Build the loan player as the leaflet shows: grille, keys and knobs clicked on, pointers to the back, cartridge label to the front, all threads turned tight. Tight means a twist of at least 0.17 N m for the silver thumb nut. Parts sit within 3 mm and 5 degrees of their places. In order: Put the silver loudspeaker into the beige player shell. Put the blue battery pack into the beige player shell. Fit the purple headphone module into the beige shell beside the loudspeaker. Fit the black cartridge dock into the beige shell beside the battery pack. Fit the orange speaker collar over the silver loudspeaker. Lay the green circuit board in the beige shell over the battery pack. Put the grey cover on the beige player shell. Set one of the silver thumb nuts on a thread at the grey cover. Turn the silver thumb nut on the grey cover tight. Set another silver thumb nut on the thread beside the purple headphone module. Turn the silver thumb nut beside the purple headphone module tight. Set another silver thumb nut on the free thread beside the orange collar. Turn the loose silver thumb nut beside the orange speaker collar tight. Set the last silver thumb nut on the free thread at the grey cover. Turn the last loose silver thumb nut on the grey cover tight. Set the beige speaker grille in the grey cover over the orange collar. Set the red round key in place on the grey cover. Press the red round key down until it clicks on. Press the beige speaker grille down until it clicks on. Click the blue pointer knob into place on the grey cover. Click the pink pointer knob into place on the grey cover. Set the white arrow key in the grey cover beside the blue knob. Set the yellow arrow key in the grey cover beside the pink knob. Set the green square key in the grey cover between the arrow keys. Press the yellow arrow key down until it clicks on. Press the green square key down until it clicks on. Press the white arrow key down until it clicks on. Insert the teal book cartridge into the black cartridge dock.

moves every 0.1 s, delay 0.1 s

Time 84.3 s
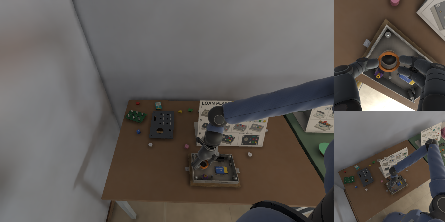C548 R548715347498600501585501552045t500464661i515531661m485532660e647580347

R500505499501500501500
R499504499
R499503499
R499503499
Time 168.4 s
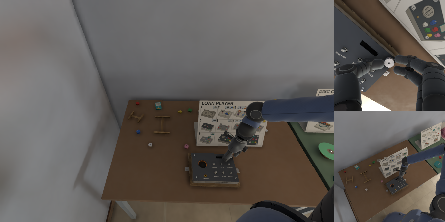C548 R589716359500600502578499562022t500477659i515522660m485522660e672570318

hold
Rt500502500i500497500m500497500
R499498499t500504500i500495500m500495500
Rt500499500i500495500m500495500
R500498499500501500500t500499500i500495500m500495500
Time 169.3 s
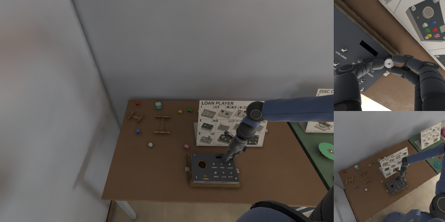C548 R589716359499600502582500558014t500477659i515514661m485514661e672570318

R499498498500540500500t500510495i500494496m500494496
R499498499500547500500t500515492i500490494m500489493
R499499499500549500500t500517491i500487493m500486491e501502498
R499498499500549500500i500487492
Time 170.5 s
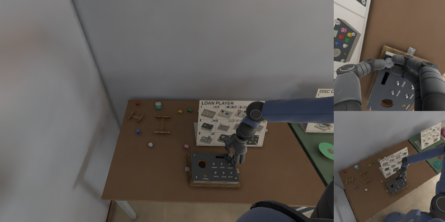C548 R589716359500600502517502401011t500480658i515514660m485514661e673572316

R500499499500549500500
R500499499500548500500e501499499
R500499499500548500500
R500499499500549500500
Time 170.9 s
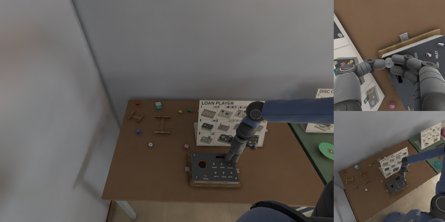C548 R589716359500600502448501414011t500480658i515514660m485514661e673573316

R500498499500549500500
R500498499500549500500
R500499499500549500500
R500499499501549500500e502498498
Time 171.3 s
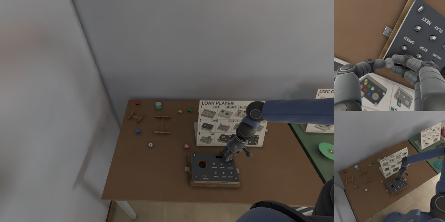C548 R589716359500600501408500461011t500480658i515514661m485514661e674574315

R500498499501549500500
R500498499500549500500
R500499499500549500500t500516492i500484491m500483489
R500498499500549500500
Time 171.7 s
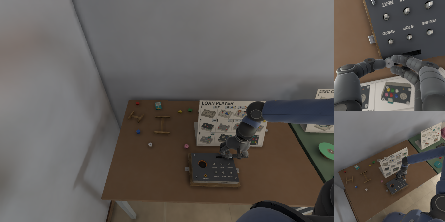C548 R589716359499600502408499540011t500480658i515514661m485514661e674575314

R500498499500549500500
R500499499500545500500e501501498
R500499499500538500500
R500499499500530500500
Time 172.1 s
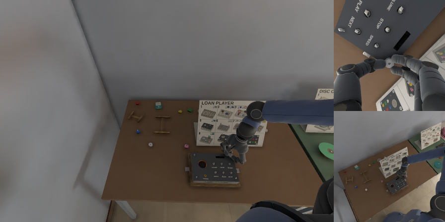C548 R589716359499600502454498589011t500480659i515514661m485514662e674576313

R500499499500523500500
R500499499500516500500
hold
hold
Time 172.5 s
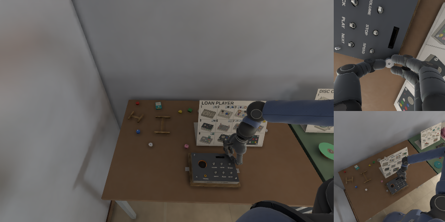C548 R589716359499600502481498598011t500480659i515514661m485514662e674576313

R500499498500501499500
hold
Rm500482488
R500499499500505500500
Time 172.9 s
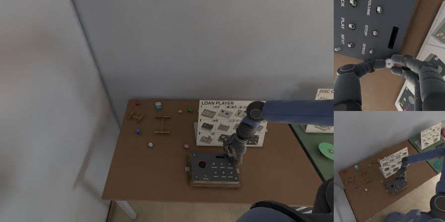C548 R589716359500600502482498598011t500480659i515514661m485514662e674576313

R500499499500514500500
R500499498500522500500e500498500
R500499498500525500500
R500499499500521500500
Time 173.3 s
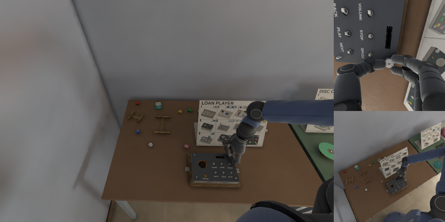C548 R589716359499600501503499600011t500480659i515513661m485515662e674576313

R500499498501512499500
hold
hold
R501499499500501500500t500513493i500488492m500484490
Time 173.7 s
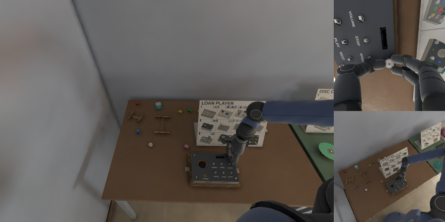C548 R589716359500600502517498599011t500480659i515513661m485515662e674576313

R501500499t500505498i500495498m500494497
Rt500499500i500501500m500501500
R500499499t500498500i500502500m500502500
R501498499t500496500i500504500m500504500
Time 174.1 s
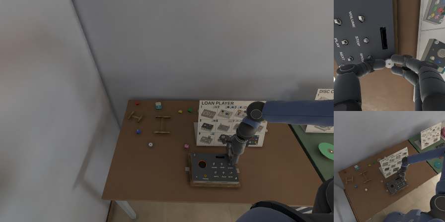C548 R589716359499600502517498598012t500479659i515513661m485515662e674576313

R500496499t500496500i500505500m500505500
R499494498t500493501i500511499m500508499
R499492498t500497500m500506499
R499489499t500500499i500505500m500503499
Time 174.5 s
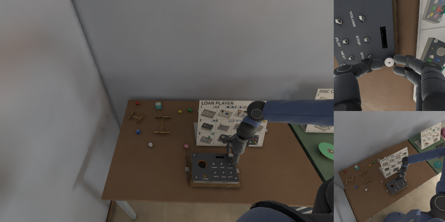C548 R589715359500600502518498598026t500473659i515521660m485522661e674576313

R498486499t500502499i500501500
R498481499
R499478499
R499484500
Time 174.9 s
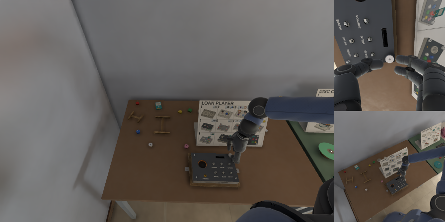C548 R589709359500600502518498598027t500475658i515524660m485524661e675574311

hold
hold
hold
R505498499500497500500t500497501i500503500m500503500
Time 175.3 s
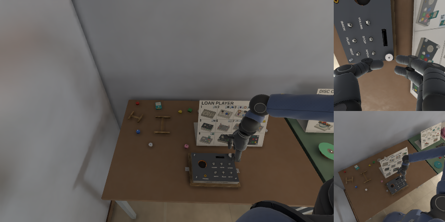C548 R589706359500600502518498598027t500475658i515524660m485524661e676573311

R513497500500492500500
R526497502500485500500t500497500
R537497504500478500500
R548496507500472500500
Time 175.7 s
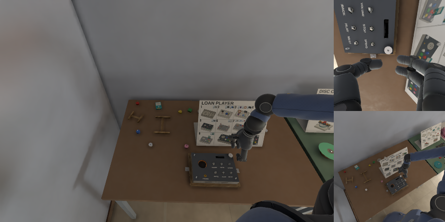C548 R597706360500600502502498600032t500472659i515527660m485526661e678571307

R554496509500468500500
R557496511500466500500
R558497512501465500500
R558498514501465500500
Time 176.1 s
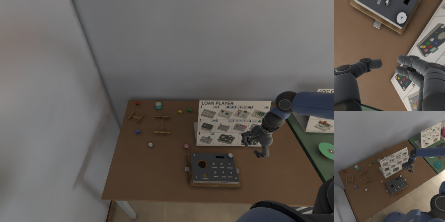C548 R620705365499600501456499590033t500471659i515527660m485526661e684564295

R558499514501465499500
R557501516501465499500
R557502519501465499500
R556503523500464499500
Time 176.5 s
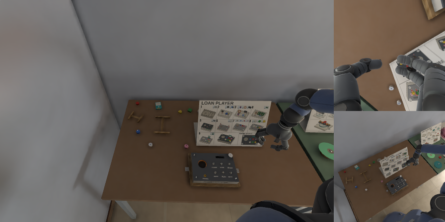C548 R645706372499600501417499556033t500471659i515527660m485526661e687560288

R554504526500464499500
R550508532501463499500e493509520
R544511540501463499500e488513530
R530513549501463499500e481518543
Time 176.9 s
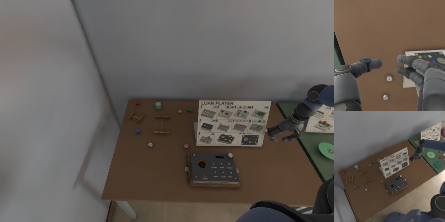C548 R668710384499600501400499506033t500471659i515527660m485526661e685562291

R511515554501464499500
R495514550501467498500
R484512540501473498500
R482507527501480498500
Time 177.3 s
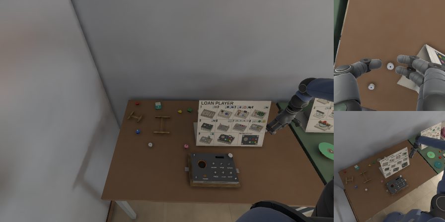C548 R672717405499600500409499457033t500471659i515527660m485526661e676570309

R486503515501487499500
R492500507501493499500
R496499502
hold
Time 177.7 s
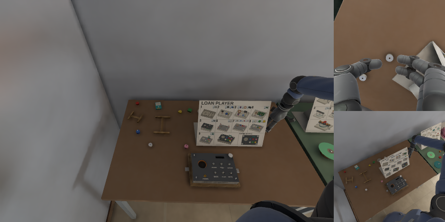C548 R668719412500600501418501443033t500471659i515527660m485526661e672573317

hold
hold
hold
hold
hold
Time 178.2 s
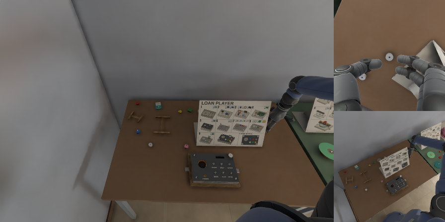C548 R667719412500600501418501443033t500471659i515527660m485526661e672573317

hold
R498501499
R498505499
R498507499
R499507499
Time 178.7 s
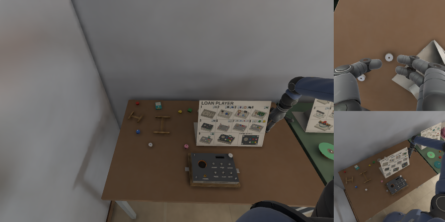C548 R667721412500600501418501443033t500471659i515527660m485526661e671573318

R500510498
R500514498
R500513498
R499510499
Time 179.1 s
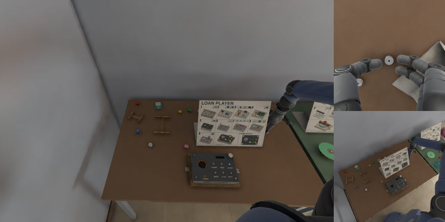C548 R667726412500600501418501443033t500471659i515527660m485526661e670576319

R499507499
R499505499
hold
hold
